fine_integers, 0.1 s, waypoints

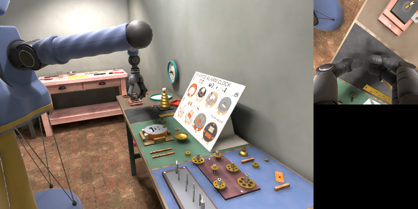R 459 -610 888, -3 -2 -100, 91 -41 -2, 12, tips 0 -18 158, 15 17 161, -15 16 160. Base. Camera -760 -1134 1281, 90 29 -32, 29 -96 -6
45936,-61025,88819,-26364,-16995,544,1243,0,-1795,15849,1517,1750,16057,-1517,1647,16012,0,0,0

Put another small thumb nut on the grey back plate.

47373,-59880,88987,-26319,-17025,489,1258,0,-1788,15850,1517,1707,16052,-1517,1626,15988,-10,-1,-9
